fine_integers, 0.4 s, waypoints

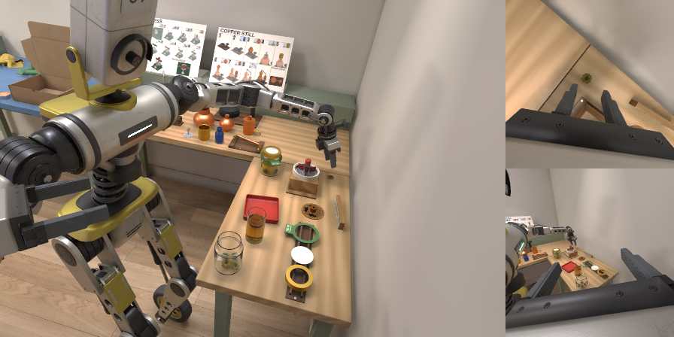R 258 -247 415, 44 89 -7, 88 -42 23, 110. L 467 612 95, 26 20 -94, 64 -77 1, 44. Base. Camera 616 -461 735, -34 75 -57, 88 46 9
25785,-24692,41505,-15291,-12134,-16484,11000,46679,61220,9461,-28206,-10137,-4793,4432,0,0,0

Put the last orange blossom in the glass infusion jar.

25796,-24701,41501,-15288,-12133,-16483,11000,47037,61929,5381,-27714,-10915,-4811,4432,-20,-5,2
